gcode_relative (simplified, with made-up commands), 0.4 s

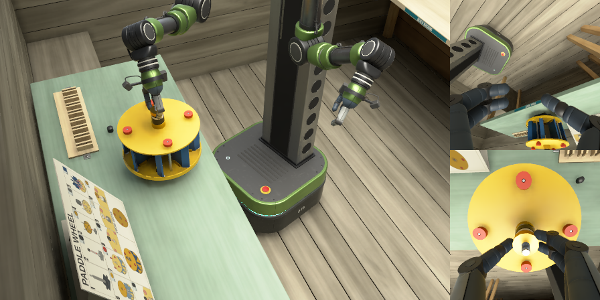R 654 117 235, -1 -1 -100, -25 -97 1, 33, tips 0 -26 145, 12 23 146, -12 26 146. L 235 479 202, 18 -30 -94, 87 50 0, 45, tips 0 32 129, 12 -30 130, -12 -31 131. Base. Camera 1231 1142 1230, -45 -54 -71, -76 64 -1

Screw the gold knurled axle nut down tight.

T1 G91 G1 X0.2 Y-0.3 Z0.6 A0.2 B-0.1 C-19.9 S16.7
T2 G91 G1 X-0.4 Y0.1 Z0.0 A0.0 B0.0 C0.0 S45.6
